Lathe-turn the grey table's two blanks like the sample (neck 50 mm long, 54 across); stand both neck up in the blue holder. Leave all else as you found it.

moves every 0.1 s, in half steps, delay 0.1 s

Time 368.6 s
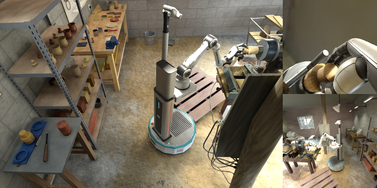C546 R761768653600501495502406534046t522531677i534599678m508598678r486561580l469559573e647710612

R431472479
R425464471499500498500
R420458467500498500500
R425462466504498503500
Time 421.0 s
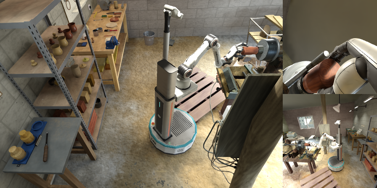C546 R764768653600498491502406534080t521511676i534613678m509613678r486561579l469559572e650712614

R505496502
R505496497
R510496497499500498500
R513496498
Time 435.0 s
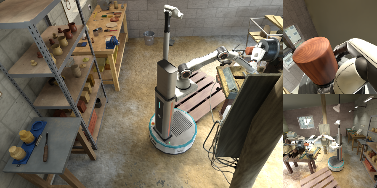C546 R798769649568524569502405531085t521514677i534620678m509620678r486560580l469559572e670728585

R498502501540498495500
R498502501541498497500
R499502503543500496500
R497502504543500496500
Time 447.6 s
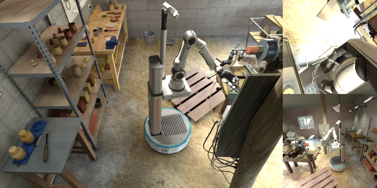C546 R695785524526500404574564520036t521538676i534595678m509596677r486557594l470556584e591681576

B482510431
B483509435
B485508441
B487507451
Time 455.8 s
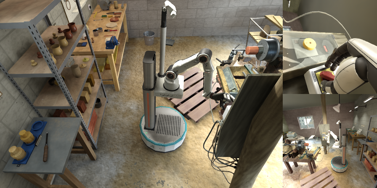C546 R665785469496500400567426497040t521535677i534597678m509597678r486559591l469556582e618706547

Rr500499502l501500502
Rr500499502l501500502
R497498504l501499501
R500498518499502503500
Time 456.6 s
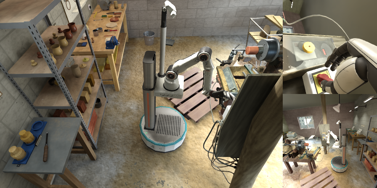C546 R666785479494499400571430496040t521536677i534597678m509597678r486557594l470555584e619704554

R500500536
R500500518499500503500
R498498505
hold
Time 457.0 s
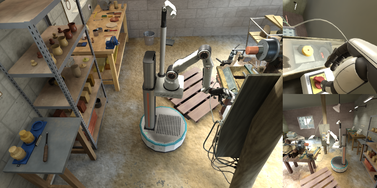C546 R666785484494499400573432496040t521536677i534597678m509597678r486557594l470555584e620704557

hold
hold
hold
hold
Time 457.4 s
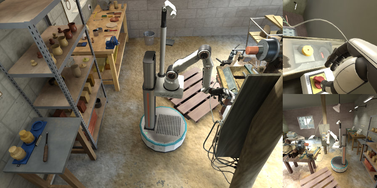C546 R666785484494499400573432496040t521536677i534597678m509597678r486557594l470555584e619704557

Rt500497501i500504502m500501501
Rt500485503i500519504m500511503r500498511l501499504
Rt500469502i498531502m499523503r499503540l502496524
Rt501463500i496541498m497540501r495547573l497520559
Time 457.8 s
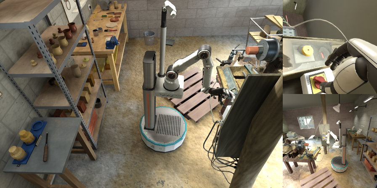C546 R666785484494499400573432496072t521520679i533617682m509609681r486554611l471552593e619704557

Rt501466496i496528496m497532499r495584563l490569562
Rt500478496i498516496m498522498r496577532l489587534
Ri500506498m499513497r501541504l492562502
Rr502517498l499526492
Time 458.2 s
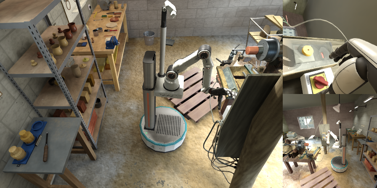C546 R666785484494499400573432496136t521485675i530642679m506645679r481639674l460636652e619704557

Ri500507498r501511499l501510495
Rl500509495
Rt500504501i499500500m500499500r500501500l500501499
R499498507504496498500t500511501i500493501m500493500r500492500l500493504
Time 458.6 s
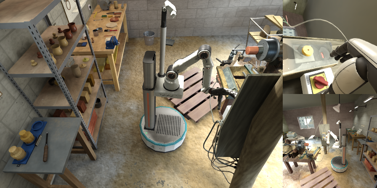C546 R666785484494499400573432496136t521485675i530648677m506649678r482649673l461643648e619704557

R503498519510490493500t500515501i500489501m500488500r500489500l500490505
R506498533515484490500t500514500i500488500m500487500r500489500l500489505
R508496543519478488500t500512500i500490499m500487500r500489500
R508496547522476486500t500513500i500489500m500487500r500489500l500490502
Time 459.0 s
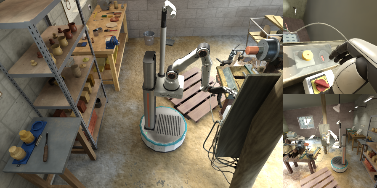C546 R668785489503507400570428497112t522501676i529634678m506635678r482637673l461630654e617701560

R508498547525474487500t500514500i500488500m500488500r500489500l500489501
R516492546524474486500t500513500i500487500m500488500r500489500
R528480542522476482500t500511500i500488500m500488500r500489500l499495498
R538472539521478480500t500510500i500488500m500488500r500488500l499493499
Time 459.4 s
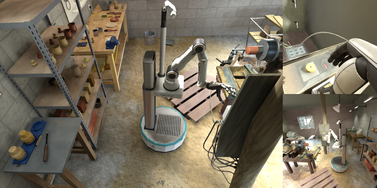C546 R673785500524523406562422496080t521518676i529618678m506619678r482622673l461617656e609694565

R541466537521478480500t500509500i500488500m500488500r500488500l500490500
R544462538521476480500t500508500i500488500m500488500r500488500l500489500
R543462541521476480500t500508500i501495500m500490500r500488500l500496500
R542462544522476482500i500497500m500499500r500492500l500497500
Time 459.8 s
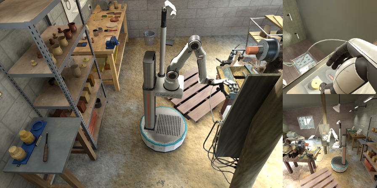C546 R685777510545533417549413492051t521530677i530603678m506602678r482604673l461605655e597687570

R541460544521474485500t500499500i500498500m500499500r500498500l500498500
R537462546521472485500t500502500i500496500m500498500r500499500
R536464549522472486500t500509498i500495499m500496499
R533468553521472489500t500502500i500498500m500498500
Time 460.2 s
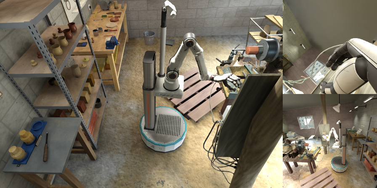C546 R695770522564540435541410486043t522535676i530599678m506599677r482601673l461603655e586683572

R532470553523472493500t500506499i500496500m500498500
R529474557524472494500t501512498i500493499m500496500
R526480561523470497500t500497500i500501500m500501500
R522490565521470503500t499493501
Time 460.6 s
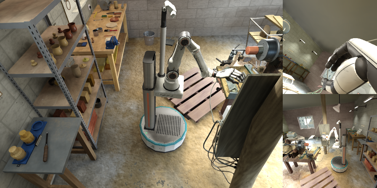C546 R703765536577547457542412479031t522543675i530594677m506597677r482600673l461603655e577681574

R517500565522470507500
R512510568522470511500
R508520570519472515500
R502530571518474518500
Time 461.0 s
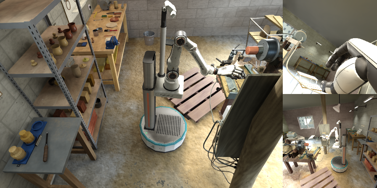C546 R707767550580556479551418476043t521534676i530598678m506600678r482600673l461603655e571680575

R496542572518474522500
R491550570515474526500
R485558568512476528500
R478564567510478529500
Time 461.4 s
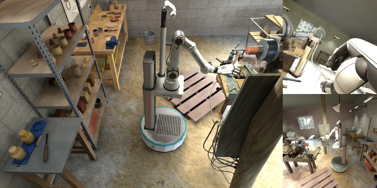C546 R705779569569572502571433479044t521534676i530599678m506600678r482600673l461603655e567680576

R473570565509480531500
R484556566506480530500
R508528570502478526500
R522506565499480521500
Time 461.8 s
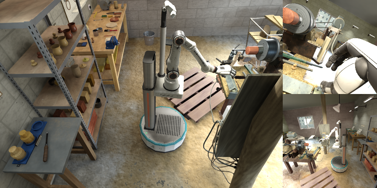C546 R701791583553584514585449487044t521534676i530599678m506600678r482600673l461603655e568680576

R521500554499486516500
R513498534500490509500
R506498512
hold
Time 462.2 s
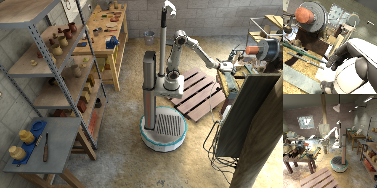C546 R705792593542589517591458496044t521534676i530599678m506600678r482600673l461603655e571680576

hold
hold
hold
B499499499
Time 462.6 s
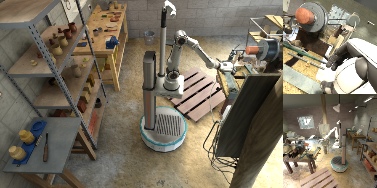C546 R705791593543589518590457496044t521534676i530599678m506600678r482600673l461603655e571680576

B494495494
B487489486
B479483478
R494496496 B472477471
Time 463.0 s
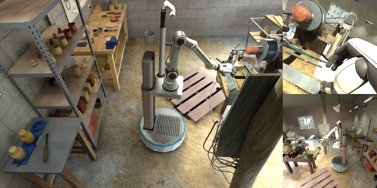C546 R702792586543589516590458493044t521534676i530599678m506600678r482600673l461603655e568680574

B465472464
B460468458
B455464454
B451461449
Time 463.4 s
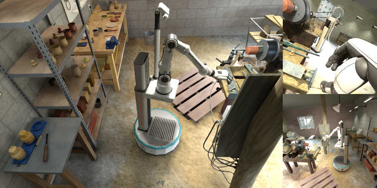C546 R679792555545589511589458481044t521534676i530599678m506600678r482600673l461603655e544680560

B448460447
B447459445
B447459445
B448460446
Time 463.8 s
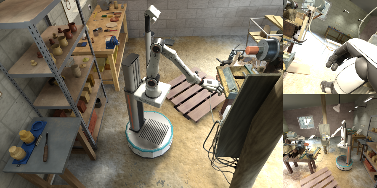C546 R646791521546589503584457466044t521534676i530599678m506600678r482600673l461603655e514680549

B450461448
B454464452
B458467456
R500500500 B463470461
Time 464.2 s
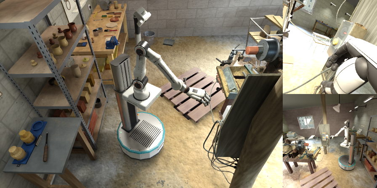C546 R617791498546589497579457456044t521534676i530599678m506600678r482600673l461603655e493680544

B470475468
B476481475
B483487483
B492493491
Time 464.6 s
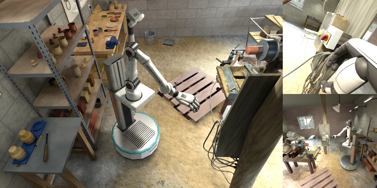C546 R593791484546588493574457448044t521534676i530599678m506600678r482600673l461603655e471680541

B499498496
B503500495
B505500490
B508499484
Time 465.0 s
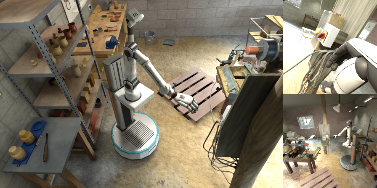C546 R592792480545589491573457447044t521534676i530599678m506600678r482600673l461603655e471680540

B511499478
B513499473
B515499468
B518499462
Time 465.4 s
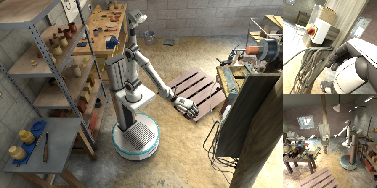C546 R589792465545589488569457441044t521534676i530599678m506600678r482600673l461603655e473680534

B520498456
B522498452
B525498447
B527497443
